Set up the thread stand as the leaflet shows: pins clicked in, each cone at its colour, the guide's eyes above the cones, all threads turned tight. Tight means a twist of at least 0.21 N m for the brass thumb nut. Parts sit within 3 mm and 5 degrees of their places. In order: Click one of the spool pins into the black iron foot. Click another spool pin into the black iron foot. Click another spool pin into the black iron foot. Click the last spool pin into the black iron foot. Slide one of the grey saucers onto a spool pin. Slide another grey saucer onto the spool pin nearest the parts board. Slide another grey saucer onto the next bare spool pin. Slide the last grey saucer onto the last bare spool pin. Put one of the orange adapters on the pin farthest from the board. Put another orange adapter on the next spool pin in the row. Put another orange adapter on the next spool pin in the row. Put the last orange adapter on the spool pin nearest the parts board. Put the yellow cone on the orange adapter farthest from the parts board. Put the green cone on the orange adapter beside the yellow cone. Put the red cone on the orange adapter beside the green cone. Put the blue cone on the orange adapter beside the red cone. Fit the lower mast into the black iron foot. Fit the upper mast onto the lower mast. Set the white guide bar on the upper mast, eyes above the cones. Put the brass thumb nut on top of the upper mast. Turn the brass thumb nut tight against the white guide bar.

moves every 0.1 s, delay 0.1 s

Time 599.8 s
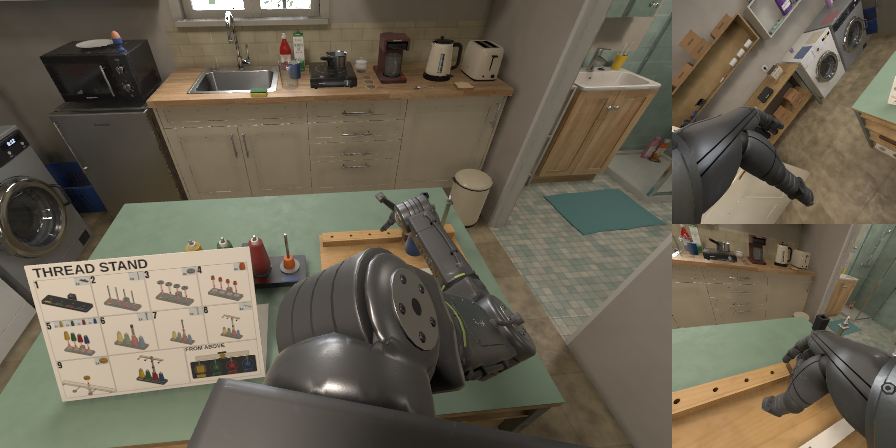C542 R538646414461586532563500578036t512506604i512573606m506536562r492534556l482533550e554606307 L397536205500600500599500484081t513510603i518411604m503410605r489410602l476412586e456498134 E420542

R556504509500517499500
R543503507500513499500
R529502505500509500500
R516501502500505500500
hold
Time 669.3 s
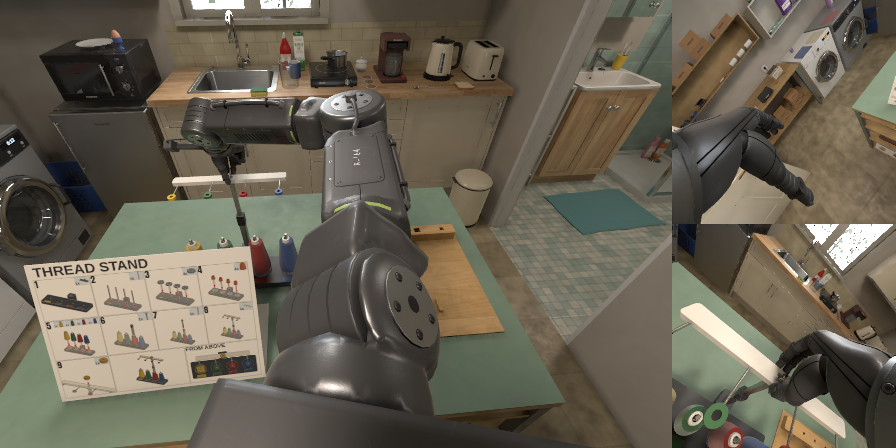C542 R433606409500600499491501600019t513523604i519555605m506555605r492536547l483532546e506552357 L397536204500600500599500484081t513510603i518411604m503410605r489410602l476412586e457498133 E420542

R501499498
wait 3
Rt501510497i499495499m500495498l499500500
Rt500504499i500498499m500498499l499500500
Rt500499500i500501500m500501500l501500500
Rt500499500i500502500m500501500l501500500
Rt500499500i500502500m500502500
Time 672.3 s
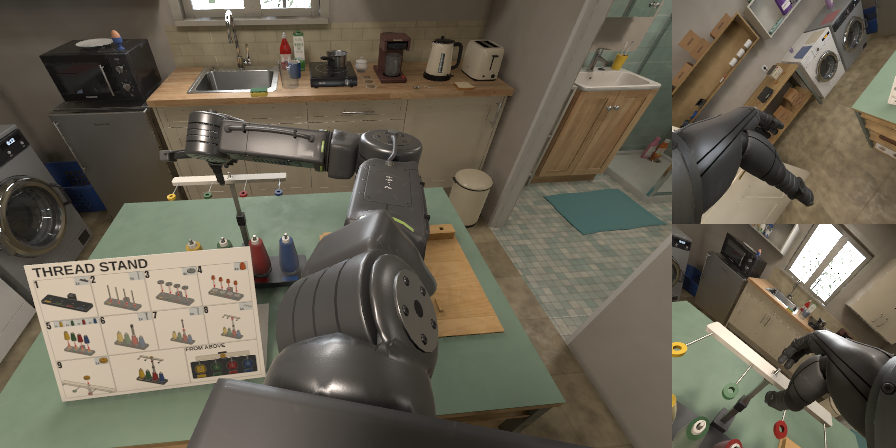C542 R434598399486596523484475595039t512513604i519565605m506565605r492533556l482532550e519565355 L397536205500600500599500484081t513510603i518411604m503410605r489410602l476412586e457498134 E420542

R529500466511488503500e544535476
R542499465506486499500e551535468
R552500465503484495500e556530461
R557504467500483493500
R556511470499482492500e552528448
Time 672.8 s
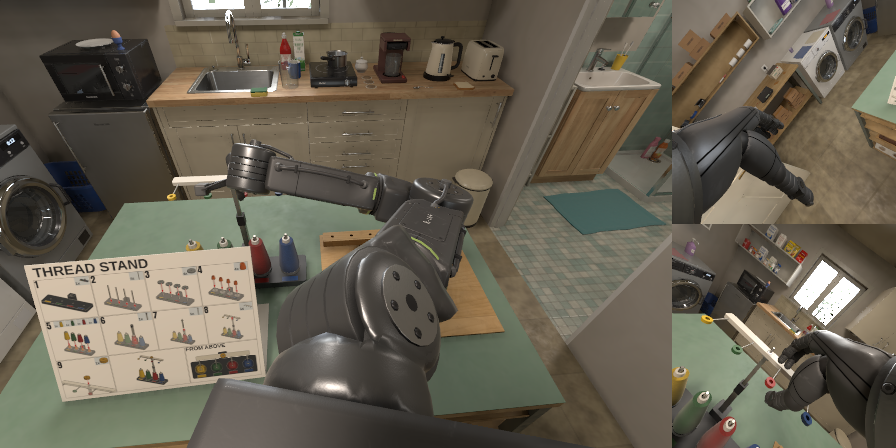C542 R448598386479593530466464587039t512513604i519565605m506565605r492533556l482532550e538580345 L397536205500600500599500484081t513510603i518411604m503410605r489410602l476412586e456498134 E420542

R551523475497482492500e542535443
R545536480495482493500e531541440
R540548486493481494500e520540441
R537555490491481495500e514534446
R535559492491481496500e510525453
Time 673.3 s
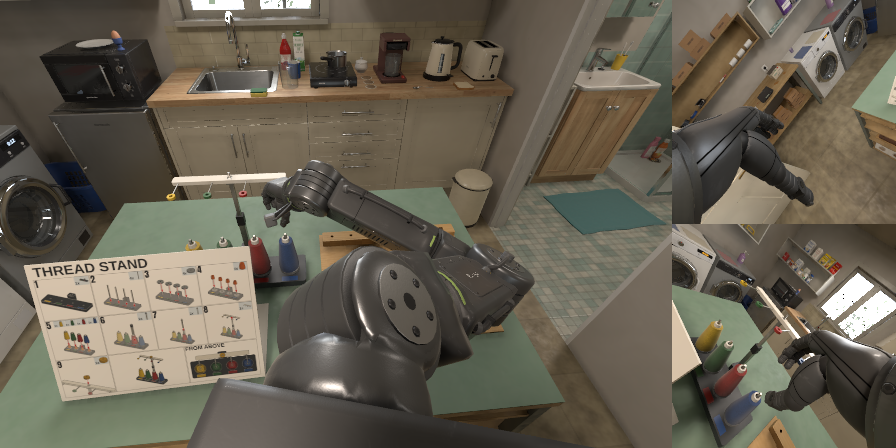C542 R468611377482596520441473576039t512513604i519565605m506565605r492533556l482532550e555594322 L397536205500600500599500484081t513510603i518411604m503410605r489410602l476412586e456498134 E420542

R535560492491482496500e510513464
R535560493491482496500e507508472
R535560493491482496500e505505480
R534560493492481496500e504502488
R534560493492481496500e504498496
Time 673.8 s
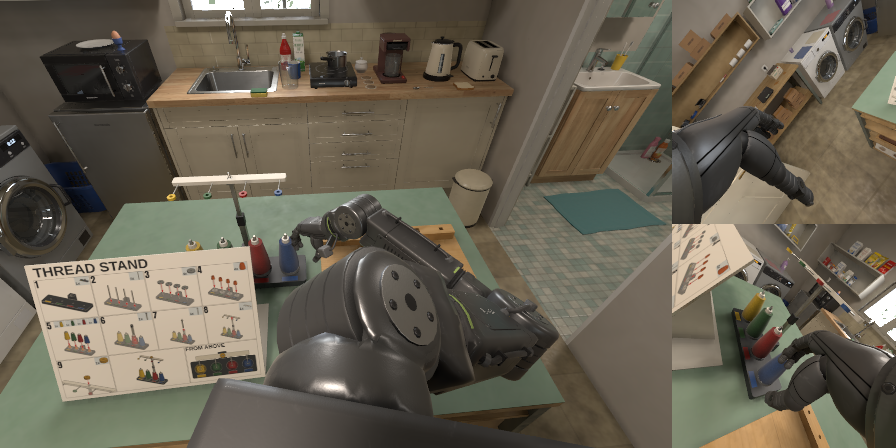C542 R483637374485599502421486560039t512513604i519565605m506565605r492533556l482532550e559602307 L397536205500600500599500484081t513510603i518411604m503410605r489410602l476412586e456498134 E420542

R534559493492481496500e501498503
R534558493492481496500
R531554493493483496500
R527548494494485497500
R520535495496489497500
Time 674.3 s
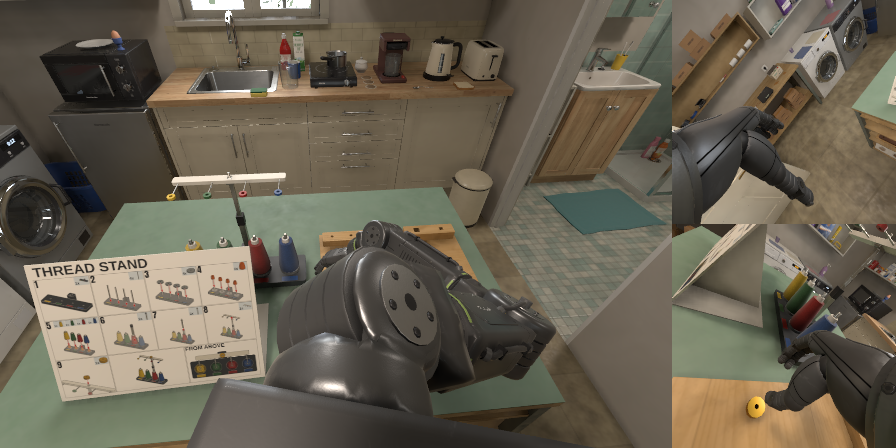C542 R497662371491599487408497538039t512513604i519565605m506565605r492533556l482532550e558602307 L397536205500600500599500484081t513510603i518411604m503410605r489410602l476412586e456498134 E420542

R514523496497492498500
R508512498
hold
R501501499500499499500
hold
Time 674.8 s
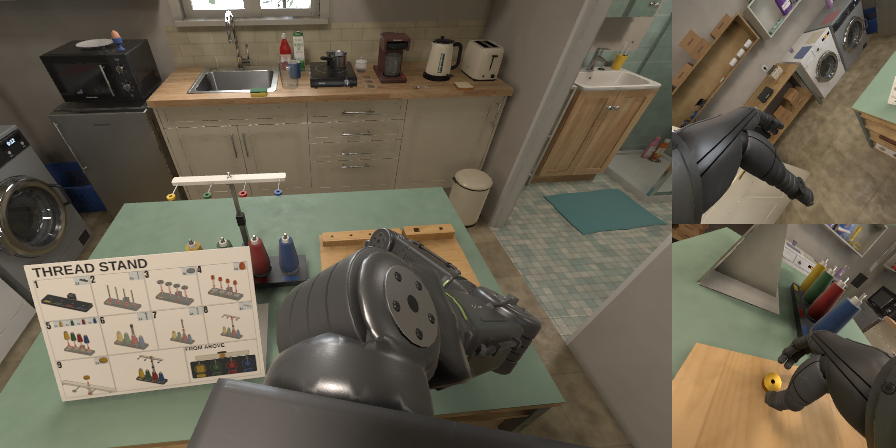C542 R501670370494598483405500530039t512513604i519565605m506565605r492533556l482532550e556604309 L397536205500600500599500484081t513510603i518411604m503410605r489410602l476412586e456498134 E420542

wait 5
R500500500
hold
hold
hold
R500502500
R500504500
R500508500
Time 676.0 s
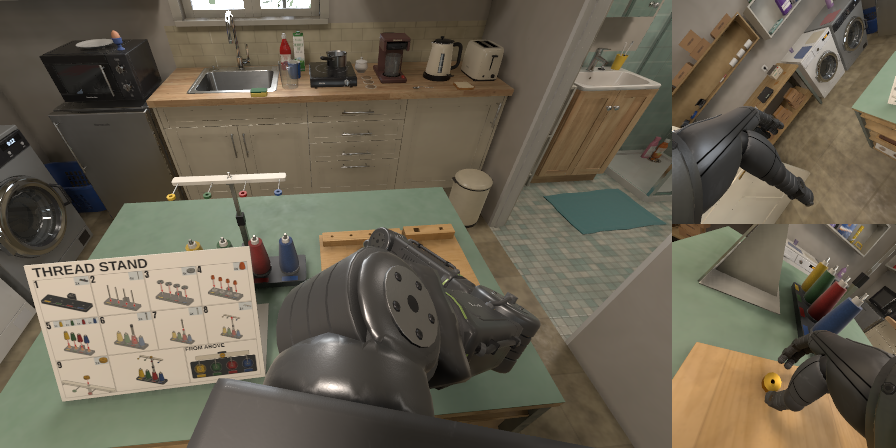C542 R501670370495598483404500529039t512513604i519565605m506565605r492533556l482532550e555604310 L397536205500600500599500484081t513510603i518411604m503410605r489410602l476412586e456498134 E420542

R500510500
R500512499
R500511499
R501509499
R501506499
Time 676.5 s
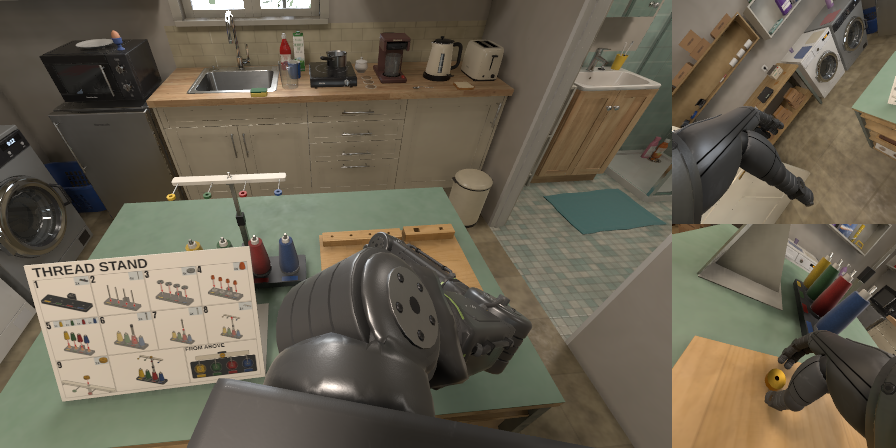C542 R501675370495598483404500529039t512513604i519565605m506565605r492533556l482532550e553605310 L397536205500600500599500484081t513510603i518411604m503410605r489410602l476412586e456498134 E420542

hold
hold
hold
Rt500503500i500498500m499498500
Rt500505500i500496500m499495500
Rt500505500
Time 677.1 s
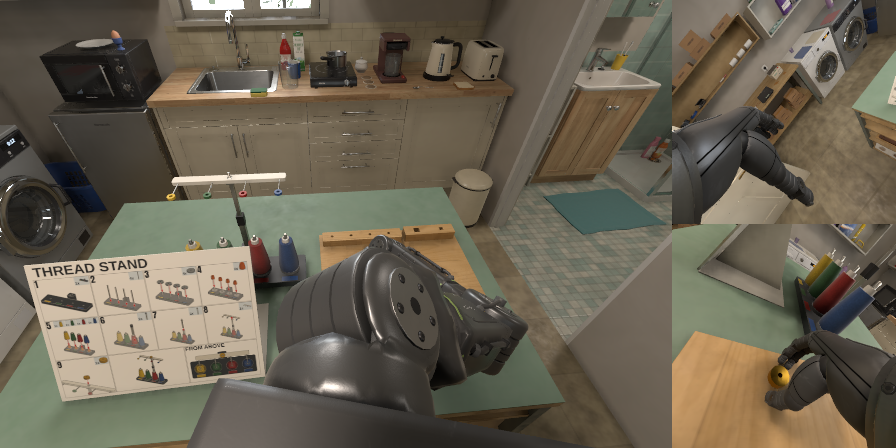C542 R501676370495598483404500529037t512514604i519564605m505564605r492533556l482532550e553606310 L397536205500600500599500484081t513510603i518411604m503410605r489410602l476412586e456498134 E420542

Rt500505500i500496500m500496500
Rt500504500i500497500m500496500
Rt500504500i500497500m500496500
Rt500503500i500497500
Rt500503499i500499500
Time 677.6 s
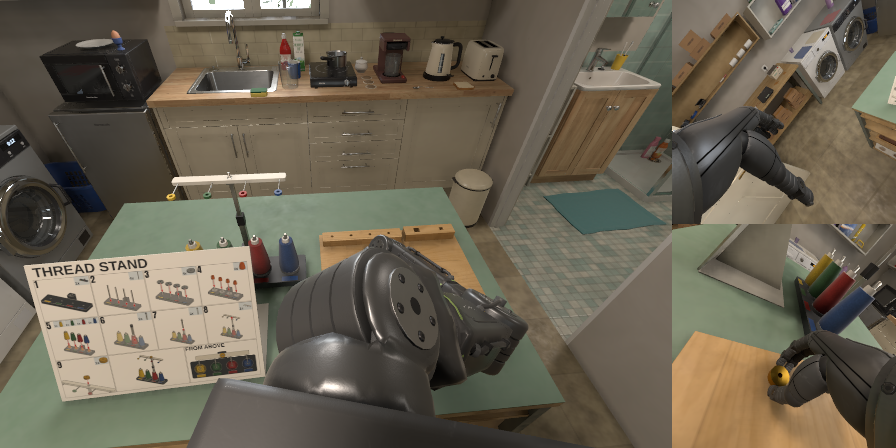C542 R501676370495598483404500529024t513521604i519559605m505557605r492533556l482532550e553606310 L397536205500600500599500484081t513510603i518411604m503410605r489410602l476412586e456498134 E420542

Rt501510497i500496499m500496498r500500498l501501499
Rt502518495i499493498m500492497l501501498
R500499500t501516495r500500497
R500496500i499492498m500491497l501500498
R499491501t501515495r500500498l500500498
